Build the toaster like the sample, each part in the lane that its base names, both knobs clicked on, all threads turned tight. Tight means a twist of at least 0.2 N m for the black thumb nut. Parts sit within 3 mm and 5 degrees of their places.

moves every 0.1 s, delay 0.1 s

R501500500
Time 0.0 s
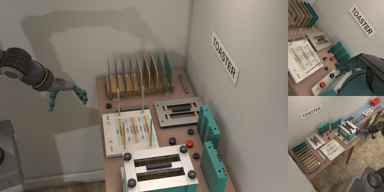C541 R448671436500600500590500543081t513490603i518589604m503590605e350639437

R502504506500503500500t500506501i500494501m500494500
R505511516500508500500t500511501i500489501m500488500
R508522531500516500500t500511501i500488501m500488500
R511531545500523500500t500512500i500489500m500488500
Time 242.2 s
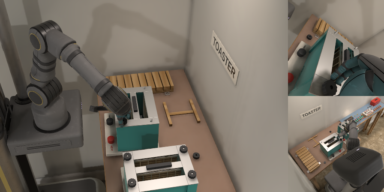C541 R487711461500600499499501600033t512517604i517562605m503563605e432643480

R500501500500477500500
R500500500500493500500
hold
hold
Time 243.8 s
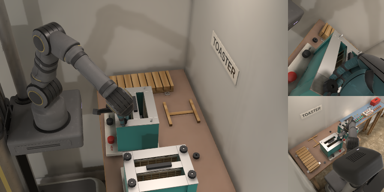C541 R487711460500600499530501595019t512524604i518556605m503554604e425640482

R500499500500574500500t502513496i499490497
R501500500500574500500t502515496i499489497
R501500500500574500500t503517495i499488496m500496499e446502536
R501499500500574499500t503518494
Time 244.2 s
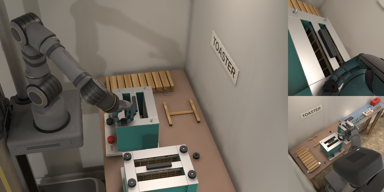C541 R487712461499600500592501539018t512524604i518555605m504554604e405638492

R501499500500572499500
R501499500500570499500
R502499500500569499500e510513562
R502499500499570500500
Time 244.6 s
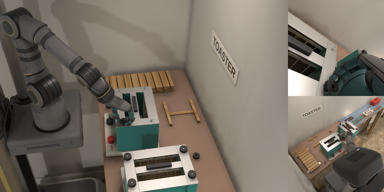C541 R486711461500600501591501458018t512525604i518556605m503555605e398642508

R502499499499572500500
R502500499500574500500e556531561
R501500499500575500500
R501500499500575500500e571537534
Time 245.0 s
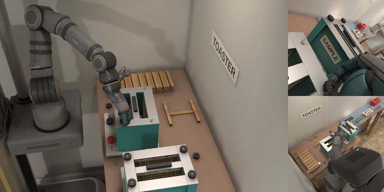C541 R487711461500600500529500404018t512525604i518556605m503555605e414651530

R501500499500575500500
R501500499500575500500
R500500499500575500500
R500500499500574500500
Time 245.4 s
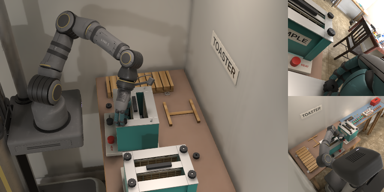C541 R487712461500600500446500416018t512525604i518556605m503555605e438663534

R500500499500557500500t504516495i499487496m500495498
R500500500501533500500
R500499500501513500500
R500499500
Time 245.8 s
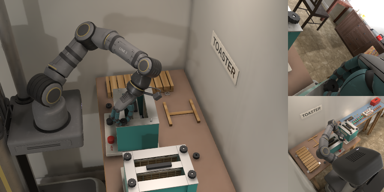C541 R487712461500600500412500453018t513525604i518556605m503554604e451668528

Rt502511497i499490497m501498499
hold
R500499500500499500500t501507498i500494498m500499499
R500499500500498500500t500502500i500498500m500499500
R500499500500496500500t500499500i500501500m499500500
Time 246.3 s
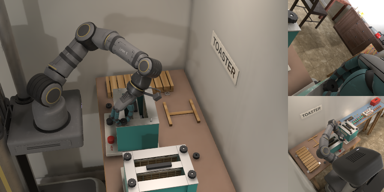C541 R487712461500600500412500453020t514524604i518557605m503555604e451668528

R500499499500492500500t500499500i500501500m500501500
R500499499500483500500t500499500i500502500m500502500
R500499499500463500500t500498500i500502500m500503500
R500498500500444500500t500495500i500504500m500506500
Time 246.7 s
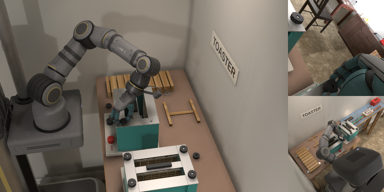C541 R487711461500600500422500437024t514522604i518559605m503557605e446666531

R500498500500430500500t499494500e435473520
R500499500500426500500t499496500
R500500499500425500500m500502501
R500500499500424500500
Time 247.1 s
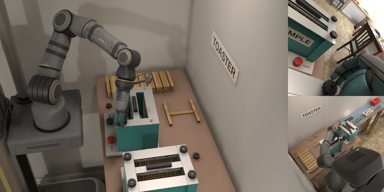C541 R487711461500600501494501400033t513517604i518562605m503562605e423655534

R501500500499424500500
R501501500499424500500m501500500e437469447
R501501500499427500500
R501501499500429500500
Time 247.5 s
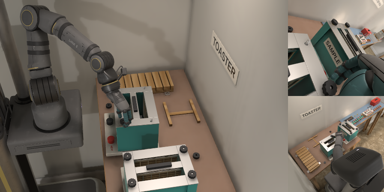C541 R487711461500600501573501432033t513517604i518562605m504562605e402644517

R501501498500431500500
R501502498500431500500
R501501498499429499500
R501500498499427499500
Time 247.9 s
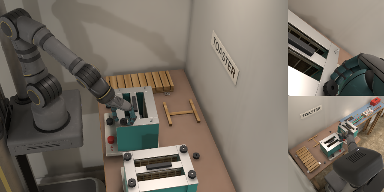C541 R487711461499600501600501506033t513517604i518562605m504562605e399639496

R501499498500425498500
R501499498500424499500
R501500499500423499500
R501500500500423499500
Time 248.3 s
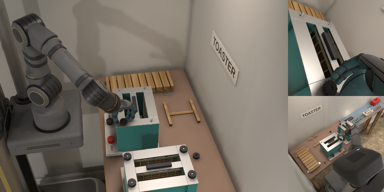C541 R487711461500600499559501580033t513517604i518562605m504562605e417639485

R501501500501424500500e556515478
R500502500501426500500
R500502500501444501500
R500501500501468500500
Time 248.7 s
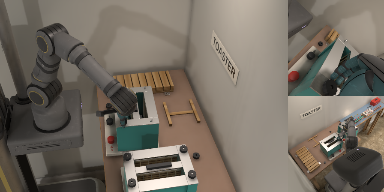C541 R487712460500600500479500598033t513517604i518562605m504562605e435644480

hold
hold
hold
hold
R501500500499502500500t500504500i500495500m500495500
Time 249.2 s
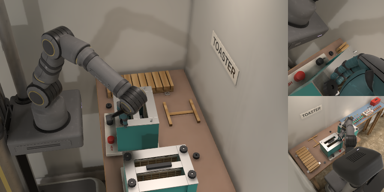C541 R487712461500600501469500595033t513517604i518562605m504562605e436645479

R500500500499503500500t500505500
R500499500499504500500t500505500i500494500m500495500
R500499500t500504500i500495500m500495500
R501499500500504500500t500504500
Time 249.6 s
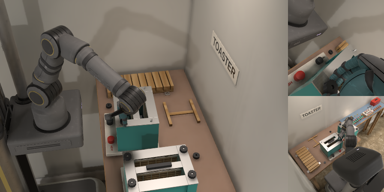C541 R487711461500600499473501596023t513521604i518557606m504556605e435644480

R501500500500505500500t500503499i500497499m500499499
R501500499500510500500t501510498i500493498m500498499
R501500499500518500500t502516495i499489496m500496498
R500500499500536500500t502517494i499488496m500495498
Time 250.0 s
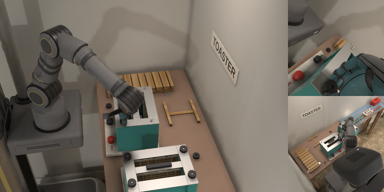C541 R487712461500600499483501599019t512523604i518556605m504555605e434644480

R500500500500554500500t502518495i499486496m500493498
R500500500500568500500t502517495
R500499500500573500500
R500499500500574500500m500495498
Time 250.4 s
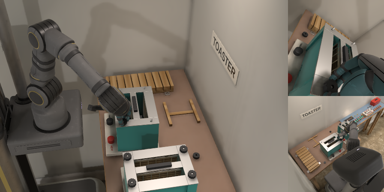C541 R487712461499600499550501587018t512524604i518555606m504554605e420639484

R500500500500574499500
R500500500500574499500t503515495i499488496m500496498
R500500500500574499500t503515496m500496499
R500500500500572499500t503514496i499489497
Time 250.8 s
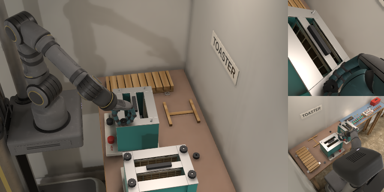C541 R487712461499600500598501518018t511524604i518555606m503554605e400639494

R501499500499570499500t504515495i499488496e490510553
R501499500499569499500
R501499500499570500500t503513496
R501500500499571500500e543521566
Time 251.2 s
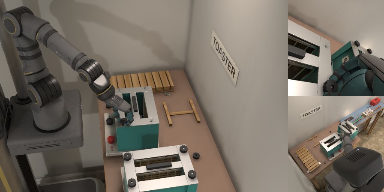C541 R487711461500600500581500441019t512524604i517556606m503554605e399643512

R501500499499573501500
R501500499499574501500e565529547
R501500499500575500500
R501500499500575499500
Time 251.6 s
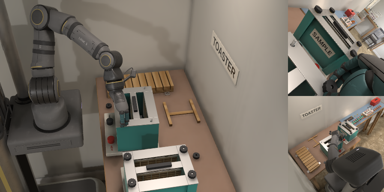C541 R487711461500600500508500400019t512523604i517555605m503554605e418652530

R501500499500575499500t503515495
R501500500500575500500
R501500500500574500500
R501500499500557500500
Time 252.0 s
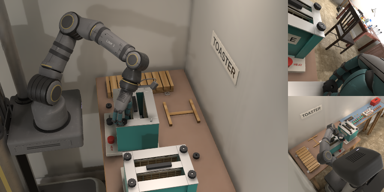C541 R487712461500600499429499430018t513524604i517555605m503554605e442662530

R500500499500534500500t502515496
Ri500487496
hold
Rt502512497i500490497m501497499
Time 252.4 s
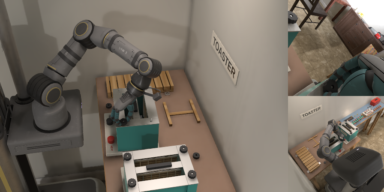C541 R487712461500600499411499454019t512523604i518555605m503554605e450665527

Rt502511498i499491498m501498499
R501500499501499500500t502507498i499494498
R501500499500498500500t500502500i500499500m500499500
R501500500500496500500t500499500i500501500m499500500
R501499500500492500500t500499500i500501500m499501500
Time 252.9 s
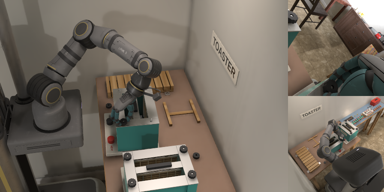C541 R487712461500600499412499452021t512522605i518556606m503554605e449665527

R501499499500483500500t500498500i500502500m500502500
R500498499500463500500t500498500i500502500m500503500
R500498499500443500500t500495500i500505500m500507500
R499498500500430500500e433473516
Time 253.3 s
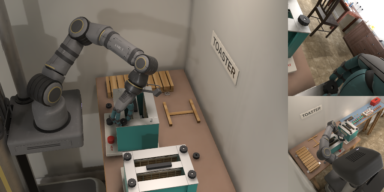C541 R487711461500600499434500424026t512520604i518559606m503558605e440661531

R500499500500425501500m500504500
R500500500500425501500
R501501500500424501500
R501501500500424500500t501500500
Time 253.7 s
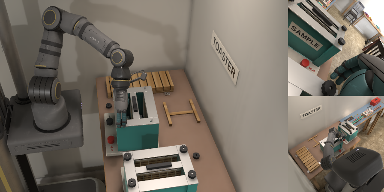C541 R487711461500600500516500401033t512517604i518562606m503562605e415650528

R501501500500425500500e440474450
R501501500500427500500
R501501499499429500500
R501501498499431500500
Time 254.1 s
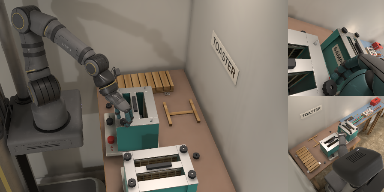C541 R487711461499600501585501448033t513517604i518562606m503562605e398642509

R501501498499431500500
R501501498500429500500
R501500498500426500500
R501499498500424499500
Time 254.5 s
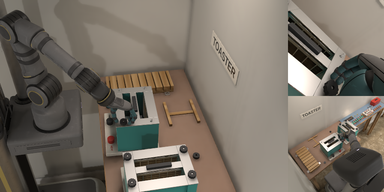C541 R486711461498600500596502527033t513517604i518562606m503562605e401639491

R501499498500424499500
R501499499500424499500
R501500499500424500500
R501501500501424500500e559515482
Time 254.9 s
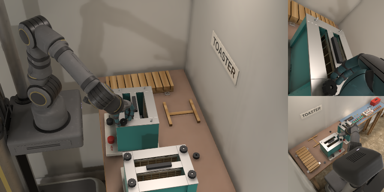C541 R487711460500600498540502592033t513517604i518562606m503562605e423640484

R500502500501425501500
R500502500502444501500
R500501500501468500500
hold
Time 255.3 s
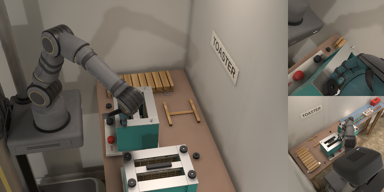C541 R487712460499600500471500596033t513517604i518562606m503562605e437644481

hold
hold
R501500500500502500500t500502500i500497500m500498500
R501500500500503500500t500505500i500493500m500495500
R500500500500504500500m500495500
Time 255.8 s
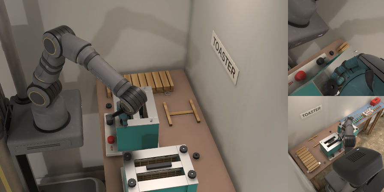C541 R487712460500600500470500595031t513517604i518561606m503561605e437644481

R500500500500504500500t500504500i500494500m500495500
R500500500500504500500t500504500i500497500m500495500
R501500500500505500500t500501500i500496499m500499500
R501500500500510501500t500506499i499493498m500499499
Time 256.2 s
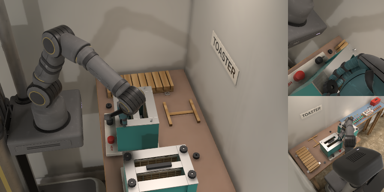C541 R487712461500600500474500597021t513522605i518556606m503555606e436644481

R501500500500518500500t501508498i499492498m501499499
R500500500500536500500i499493498
R500499500500554500500t501509498i499491498m500497500
R500499500500567500500t501511497i499490497m500496499
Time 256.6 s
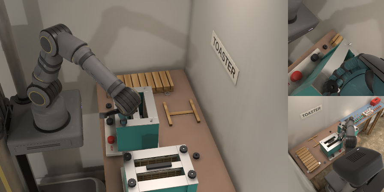C541 R487712461500600499501501600020t513523604i518555606m504555605e430642482

R501499499500573500500t501513497i499489497
R501500499500574500500t502514496
R501500499500575500500i499488496
R500500499500575500500t502514496m500496498
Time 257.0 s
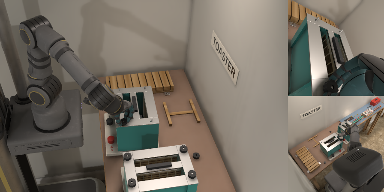C541 R487712461499600500575501566019t512523604i518555606m503554605e410638488

R500499499500574499500t502513496
R501499499499572499500i500489497
R501499499499570499500i500488496e490509552
R501499499499568499500
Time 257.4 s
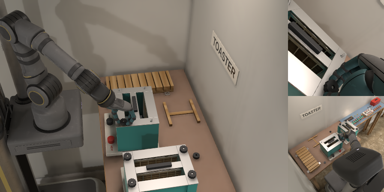C541 R487712461499600501599501487018t512524604i518555606m503554605e396640499

R501499500499568500500
R501499500499569500500
R501500499499572500500t503514496i498487496e550518553
R501500499499574500500
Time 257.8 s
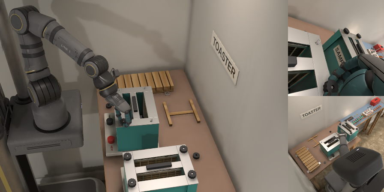C541 R487712461500600500560501420018t512524604i519555606m503554605e405645520

R500500499500575500500e567522530
R500500500500575500500
R500500500500575500500
R501500500500575500500
